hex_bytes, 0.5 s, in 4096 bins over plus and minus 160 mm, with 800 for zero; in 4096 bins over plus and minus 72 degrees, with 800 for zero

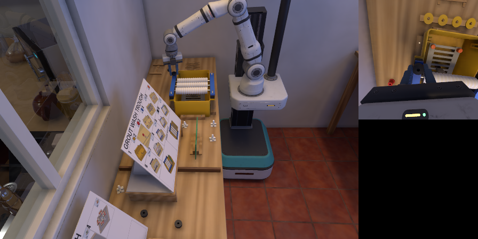R -94 795 1293, 0 100 1, 99 0 16, 28. Base. Camera 964, -5 67 74, 100 8 0

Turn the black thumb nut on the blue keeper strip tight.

7FF8008027F87FEE9CFF3800800800
